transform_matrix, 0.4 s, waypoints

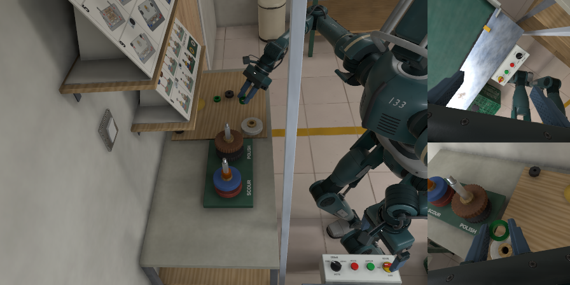R 443 -355 983, 68 15 -71, 21 -98 -1, 31. L 349 360 1012, 0 0 -100, 0 -100 0, 110. Base. Camera 781 654 1906, -13 -66 -74, -94 31 -12
right matrix: 0.700 0.207 0.683 0.443 0.143 -0.978 0.149 -0.355 0.699 -0.006 -0.715 0.983; gripper: 0.031
left matrix: 1.000 0.001 0.001 0.349 0.001 -1.000 0.001 0.360 0.001 -0.001 -1.000 1.012; gripper: 0.110
base: 0.000 0.000 0.000

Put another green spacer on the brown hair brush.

right matrix: 0.698 0.210 0.684 0.534 0.146 -0.978 0.151 -0.261 0.701 -0.006 -0.713 1.026; gripper: 0.000
left matrix: 1.000 0.001 0.000 0.349 0.001 -1.000 0.000 0.361 0.000 0.000 -1.000 1.012
